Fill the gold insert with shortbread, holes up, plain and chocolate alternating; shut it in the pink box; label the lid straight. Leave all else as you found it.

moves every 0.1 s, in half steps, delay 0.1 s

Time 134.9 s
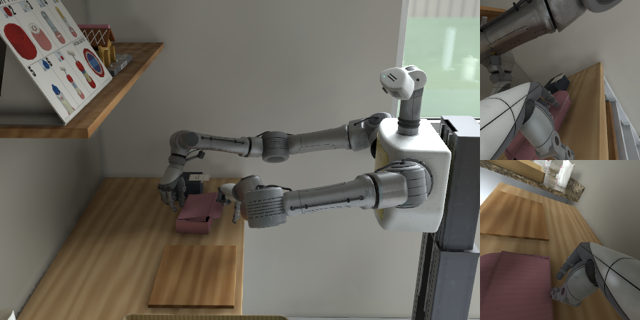C522 R445718685517598499442510419008t516533635i517568636m507547580r489543571e535675721 L491722687482593532549537421061t510501634i516396635m507453580r490456571e520659566

R500508500 L501502526518524512500
R504510498 L500500515511512506500
R508510499 L502498505505504502500
R511506500500502500500
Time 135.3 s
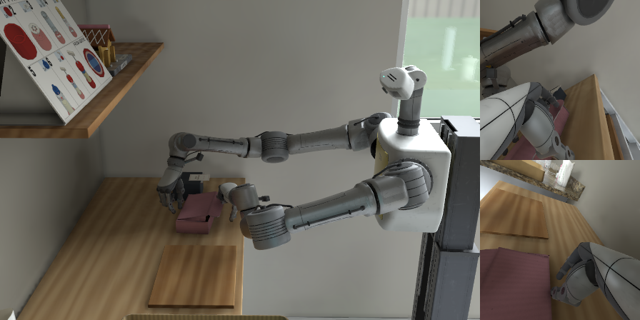C522 R444720685517599500442510419007t516534635i517568636m507547580r489543571e534674719 L490722692481588544535548420061t510501634i516396635m507453580r490456571e522673565

R512506497501504497500
R514506496500504496500 L500500500
R515506495499504494500
R517506495501506493500
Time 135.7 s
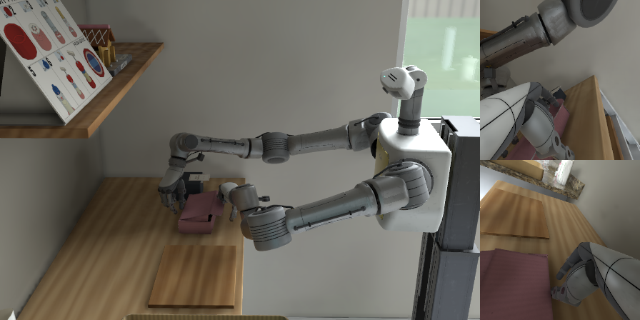C522 R446720685519598500441511420007t516535634i517568636m507547580r489543571e535676720 L491722692481587545535548420061t510501634i517396635m507453580r490456571e523674565

R517506495501508493500t500499500 Li499501501
R518506496499506494500
R516506497500506496500e500502504 Li499502501
R514504496500504496500
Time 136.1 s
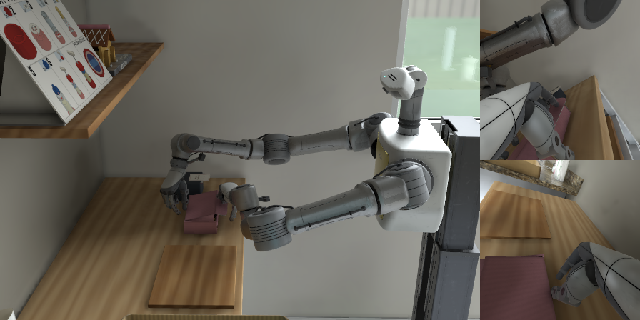C522 R449720684524597500438515423006t516535634i517568636m507547580r489543571e536677721 L491722692481587545535549420061t510501634i516395636m507453580r490456571e523674565

R512504497500502496500 Li500502500
Rt500497501
hold
Li500502500
Rt499496501
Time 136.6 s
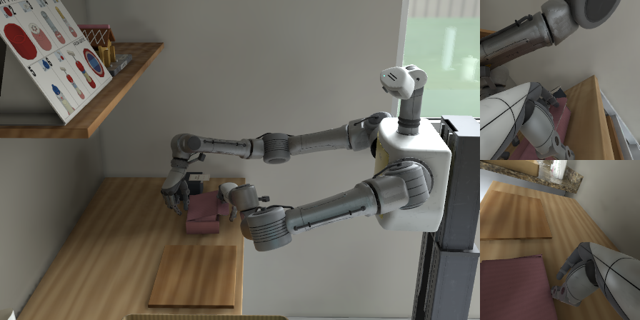C522 R450720684526597500437517424006t516535634i517568636m507547580r489543571e536677722 L491722692481587545535549420060t510501634i516397635m507453580r490456571e523674565

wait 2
Rt499495501
hold
Li499501500
Rt499495501
R506504499 L503498501
Rt499494501 L500492509492494497500
L496486519486488493500e478420545
L496482526481486491500e477400563
L495480528480486489500i501499500
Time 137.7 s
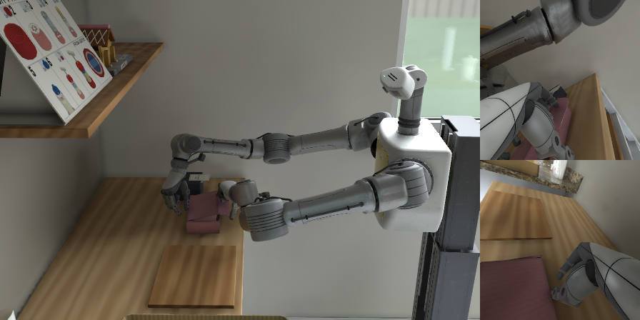C522 R450720683526597500437517424007t516534634i517568636m507547580r489543571e536677722 L490721694482590540539544419060t510501634i516398635m507453580r490456571e520666569

L496480526480486489500
L496482519483488492500
L491488510489492496500
L487492501498496501500
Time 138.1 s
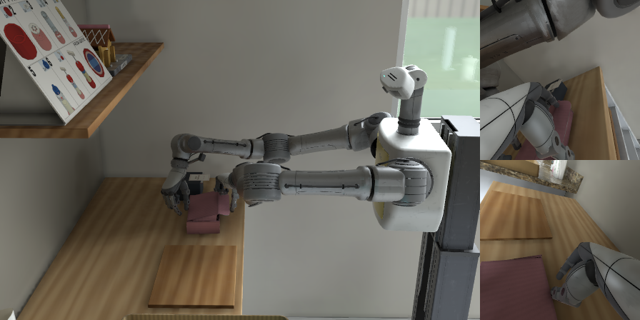C522 R450720684526597500437517424007t516534634i517568636m507547580r489543571e536677722 L489718699486596525550529418060t510501634i516397635m507453580r490456571e518647583

L489492496508500508500
L487488490516500512500
L486490489521500513500
R506504499 L484490489518500512500
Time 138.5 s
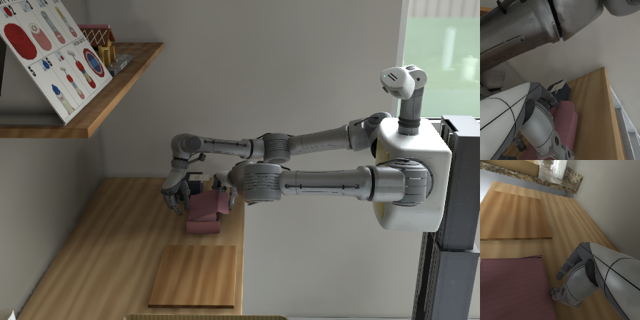C522 R450720684526597500437517424008t516533634i517568636m507547580r489543571e536677722 L486716699481594529550534421061t510502634i517397635m507453580r490456571e518650580

L482492493513502510500
Rt500497501 L480492494510502507500
L479492496t500498501
L479492496
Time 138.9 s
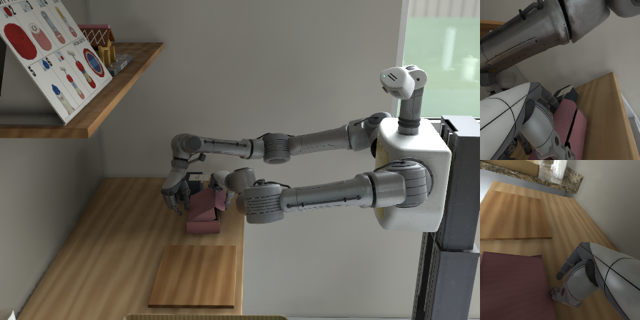C522 R450720684526597500437517424007t516534634i517568636m507547580r489543571e536677722 L483713698476589538548545425062t510503633i517396635m507453580r490456571e519661575

L479494496
L481494497
L484496498497500499500t500499500i500502500
L486498498t500495501i500507501m500500499r500500499
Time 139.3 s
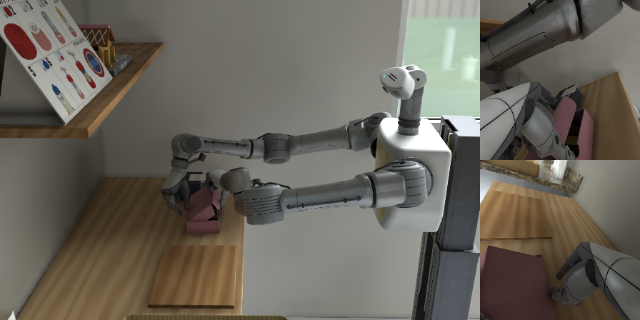C522 R450720684526597500437517424007t516534634i517568636m507547580r489543571e536677722 L478712698476589539548546425062t510503634i516396635m507453580r490456571e519661575

Lt500494501m500500497r500500497
Lt500494501i500505501m500500497
Lt500495501m500500497r500500497
Lt500495501m500500497r500500497
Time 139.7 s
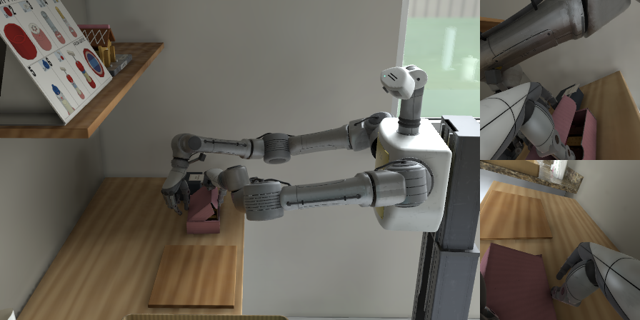C522 R450720684526597500437517424007t516534634i517568636m507547580r489543571e536677722 L477712698476589538548545425060t510502634i516399636m507453576r490456568e519659576

Lt499496500m500500497r500500497
Rt499496501 Lt499495500r500499497
Lt499496500
Lt499497501
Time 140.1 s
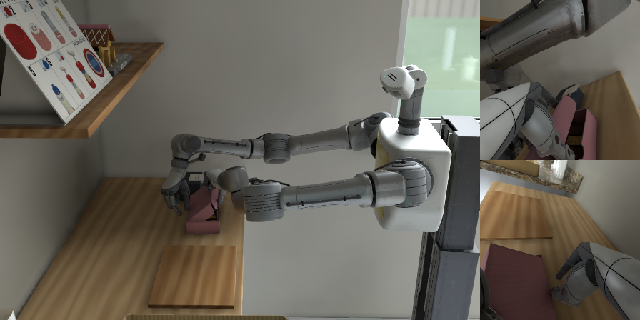C522 R450720684526597500437517424007t516534634i517568636m507547580r489543571e536677722 L477712698476589538548545425058t510500634i516399636m507453572r490455564e519659575

Lt499499500i500502500
Lt499499500i500501500m500500501r500500501
Lt499495501i500505501
L500502500495502498500t499495501m500500499r499500500
L499504503491502495500t499497500i501503500m500500499
L498506505488500492500t499493500i501507501r500500499
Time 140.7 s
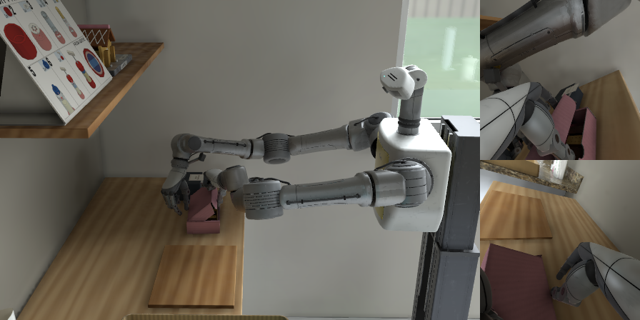C522 R450720684526597500437517424007t516534634i517568636m507547580r489543571e536677722 L477712698477590537548543424059t510501635i516398636m507453572r489455564e519658576

L496508506483500490500t499488501i502513502m500499499r500499499
L499512507479502487500t499490501i502511502m500499498r500499498
R506504499 L501514506479502487500t498495500i502508501r500499498
L502510504480502489500t499500500i500502500e510416566
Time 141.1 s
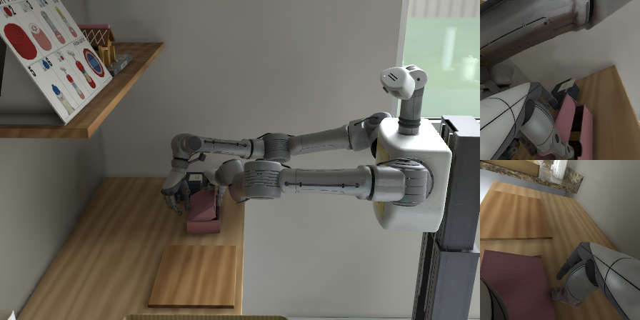C522 R450720684526597500437517424008t516533635i517568636m507547580r489543571e536677722 L476714699484595527551531420051t511495635i517404637m507452570r489454563e518647583

L503504503483502490500t499501499i499499499m500500501r500501500e512426562
Rt500497501 L503504503485500491500t499502500i499498500m500501503r500501502
L503504501486500493500i500498500m500501504r500501503
Lt499501500i500498500m500501504r500501504
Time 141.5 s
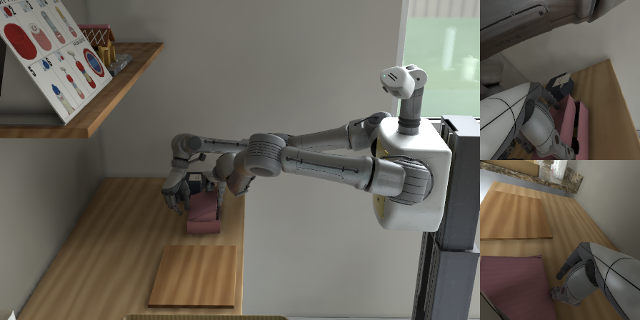C522 R450720684526597500437517424007t516534635i517568636m507547580r489543571e536677722 L477716700490598517553519417055t511498635i516402636m507452571r489455563e520633593

L502502499t500501500i501499500m500500503
Li501499500m500500503r500501503
Lm500500503
Rt500497500 Li501499500r500500502
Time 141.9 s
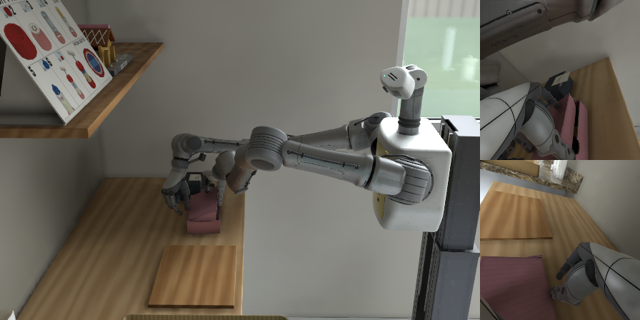C522 R450720684526597500437517424007t516534635i517568636m507547580r489543571e536677722 L477715700491598515553517417056t510499635i516401636m507453576r489456567e521630597

hold
Lt500501499m500500501r500500501
Lr500500501
hold
Lm500500501
L504502498497502499500
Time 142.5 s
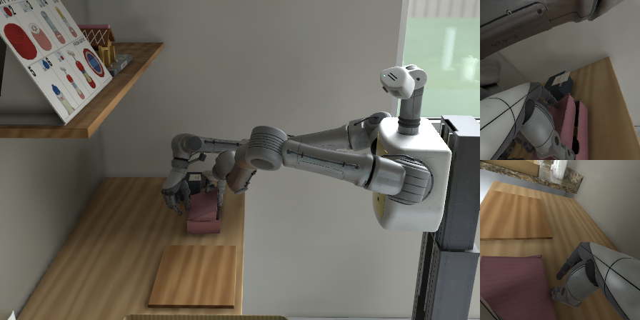C522 R450720684526597500437517424008t516534634i517568636m507547580r489543571e536677722 L477716700491599514553517417057t510500634i516400636m507453578r489456569e521630597

L507506501493502494500
L509510505488502492500
L511510506486502493500
Rt500498500 L517510503489502494500
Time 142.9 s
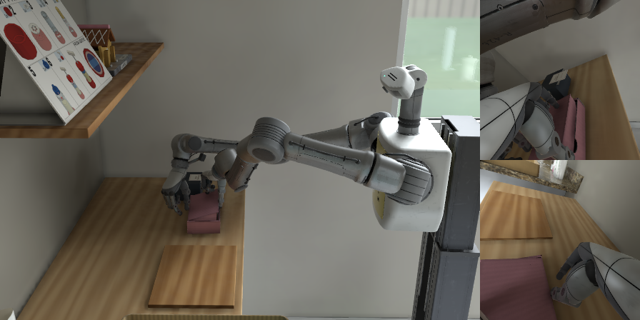C522 R450720684526597500437517424008t516533634i517568636m507547580r489543571e536677722 L478717700494599510554511416060t510502633i515399635m507453578r489456569e523625602

L521514493
Rt500498501 L524518485i501499500
L522516481501502502500t500501500i501498500m500500502r500501502
L519514485503500503500t500501500
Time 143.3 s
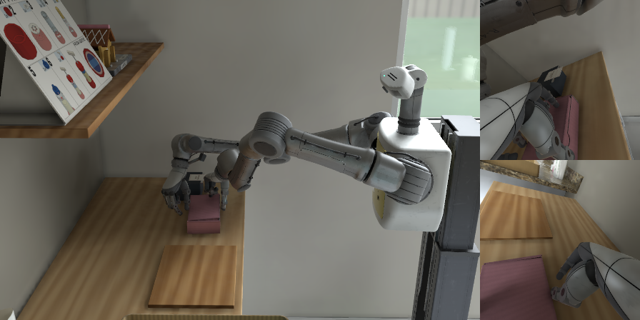C522 R450720684526597500437517424007t516534634i517568636m507547580r489543571e536677722 L481719698496600506553508416060t510501634i516396635m507453579r489456569e525623605

L511510491
L507508497503500501500
Rt500499500 Li500504501
L504502498
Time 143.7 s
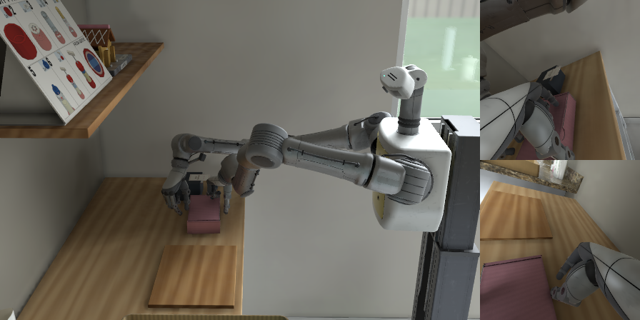C522 R450720684526597500437517424007t516534634i517568636m507547580r489543571e536677722 L483721697494599509553511416062t510502633i516394635m507453580r489457571e522628598

Li500505501
hold
Li501505501
Li501505501
Li501506501
hold
Li501506501
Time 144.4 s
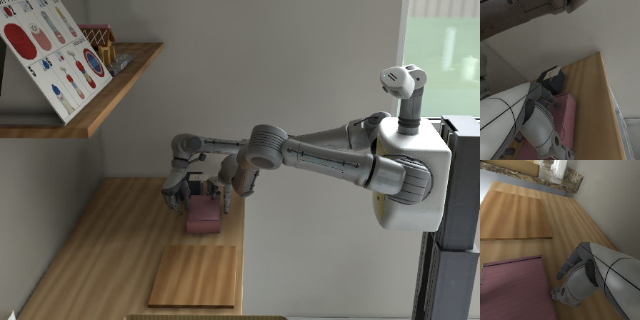C522 R450720684526597500437517424007t516534634i517568636m507547580r489543571e536677722 L483721697494599509553511416061t510502633i516396635m507453580r489457571e522629598

hold
hold
Le497512499
Rt500499501 Le492532486
Le490542478
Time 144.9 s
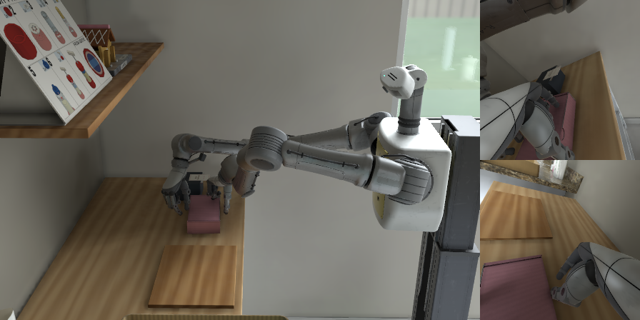C522 R450720684526597500437517424007t516534634i517568636m507547580r489543571e536677722 L483721697494599509553511416060t510502633i517398636m507453580r489457571e521630597

Le489550476
Rt500499500 Li500502500e490558474
Le495542483
Li499500500
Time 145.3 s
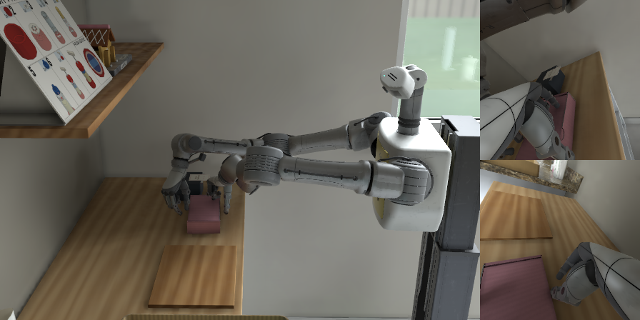C522 R450720684526597500437517424007t516534635i517568636m507547580r489543571e536677722 L483721697494599509553511416060t510502633i517399636m507453580r489457571e519640591

hold
hold
R501488497 L505484498i500499500
R497474497 L510468498
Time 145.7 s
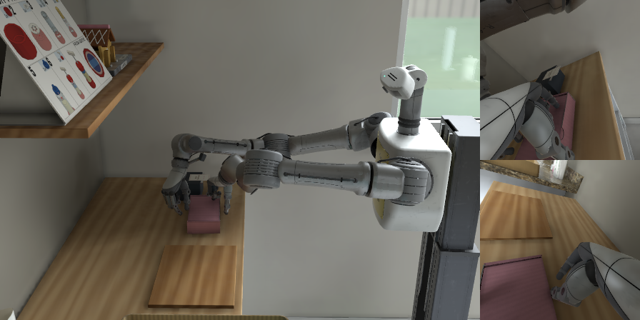C522 R450720684526596500437517424007t516534634i517568636m507547580r489543571e536677722 L483721697494599509553511416060t510502633i516398636m507453580r489457571e519642590

R495464498 L511462500i500498500
R497464499t500501500 L513466499
R500478500 L508478499
hold
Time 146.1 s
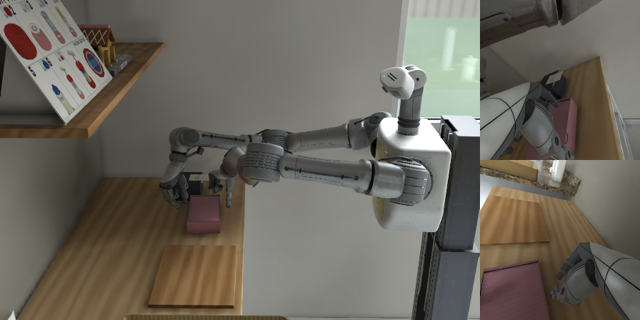C522 R448714684526597499437517424007t516534635i517568636m507547580r489543571e535673721 L485714697494599509553511416061t510502633i516396636m507453580r489457571e519637589

hold
hold
R505498496
R506496493 L505498496 B500500499
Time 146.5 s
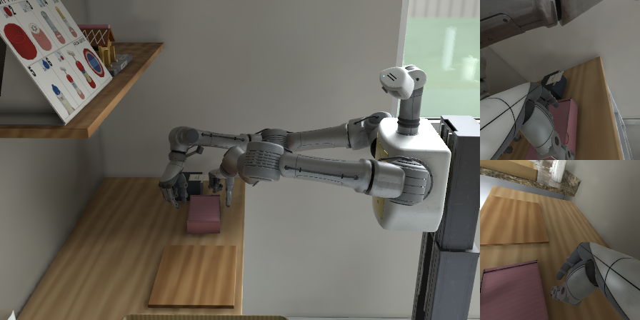C522 R448714684526597499437517424007t516534635i517568636m507547580r489543571e534672720 L485714697494599509553510416061t510502633i516396636m507453580r489457571e520636589

R505498491 L503498492 B501500497
R505498487500498500500 L501498488500498500500 B502501496
R503498483 L502500484 B503501494
R505498476500496500500 L502500479500496500500 B503501492
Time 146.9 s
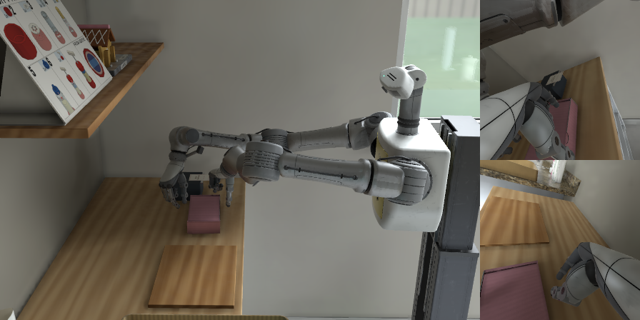C522 R448714683526596499437517424007t516534635i517568636m507547580r489543571e534672720 L485714697494599509553510416061t510502633i516396636m507453580r489457571e519636589

R505498472501496502500 L503500477500496500500 B503501490
R508498468501496502500 L504498474500496500500 B504501488
R508496464500494500500 L503498472500494500500 B505501486
R506498460500494500500 L501498469500494500500 B506501485
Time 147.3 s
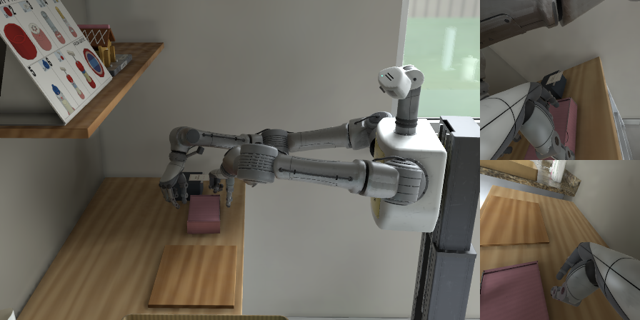C522 R448714683526597500437517424007t516534635i517568636m507547580r489543571e535673720 L485714697494599509553511416061t510502633i516396636m507453580r489457571e515637587

R507498456500494500500 L502500464500494500500 B506501484
R508498453500492500500 L503500462500494500500 B507501482
R509496450500492500500 L504498459500492500500 B507502481
R510498448498492501500 L504498459499492498500 B508502480
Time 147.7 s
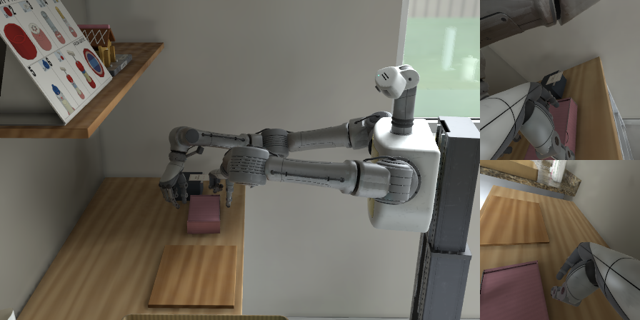C522 R448714684526597500437517424007t516534635i517568636m507547580r489543571e535672720 L485714697494599509553511416061t510502633i516396636m507453580r489457571e510638586

R510498443500492500500 L502500455499492498500 B508502479
R510498443500492500500 L501498453500492500500e502498464 B508502478
R509498441500492500500 L503498453500490500500 B508502477
R510498439500490500500 L505498452498490501500 B509502477
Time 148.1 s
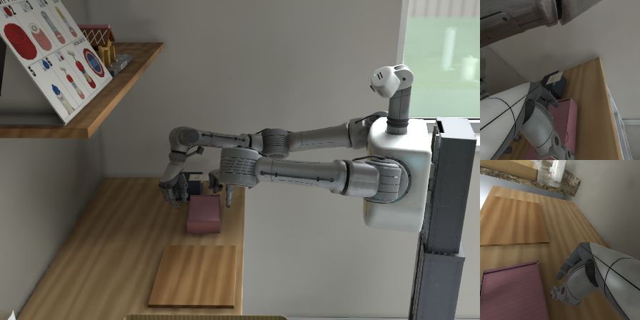C522 R448714683526597500437517424007t516534635i517568636m507547580r489543571e535672720 L485714696494599509553511416061t510502633i516396636m507453580r489457571e503638585

R508498439500490500500 L502500451498492501500 B509501477
R509498437498492501500 L502500451500492500500 B509502476
R510498439498492501500 L502500451500490500500 B509502476
R510498439500490500500 L504498450499490498500 B509502476
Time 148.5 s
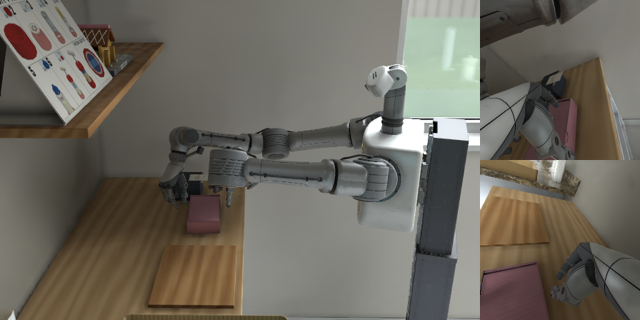C522 R448714683526597499436516425007t516534635i517568636m507547580r489543571e535671719 L485714697494599509553511416061t510502633i516396636m507453580r489457571e495639585

R510496439500490500500 L504498450499490498500e504494465 B509502476
R511496441500490500500 L503498453498490501500 B509502476
R511498441500490500500 L504498455498492501500 B509502477
R510498443500492500500 L504500455500492500500 B508502478
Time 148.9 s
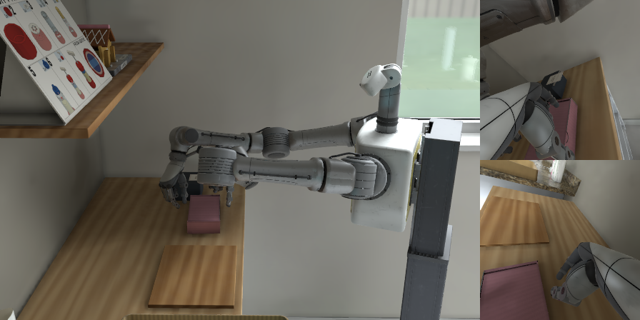C522 R448714683526597500437517424007t516534635i517568636m507547580r489543571e535670718 L485714697494599509553511416061t510502633i516396636m507453580r489457571e488639587

R511498445500492500500 L502500455500492500500 B508502478
R511498447498492501500 L503500457500492500500 B508501479
R509498452498492501500 L503498462498492501500 B508501480
R508498455500492500500 L504498465497492499500 B507502481
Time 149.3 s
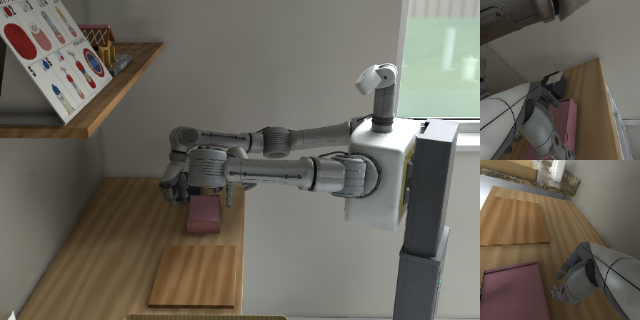C522 R449714683526597499437517424007t516534635i517568636m507547580r489543571e535670718 L485714697494599510553511416061t510502633i516396636m507453580r489457571e482640587

R509496457501494502500 L502498466499492498500 B506502483
R509496457501494502500 L502498466500494500500e504496474 B506501484
R508498464500494500500e496484476 L504498470500496500500 B506501486
R509498470e492486477 L505500478498496501500 B505501487
